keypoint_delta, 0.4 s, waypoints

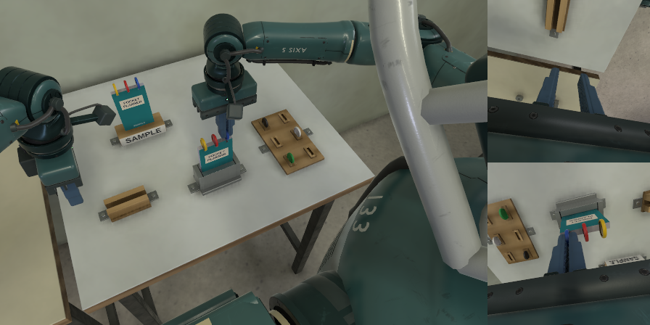R -29 530 469, -1 100 -1, -89 -2 -45, 4. L -284 508 309, -10 99 -4, 45 1 -89, 30. Base. Camera 1492, 1 81 59, 100 -2 0

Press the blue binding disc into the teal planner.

R500517500496499498504499502 L500500500
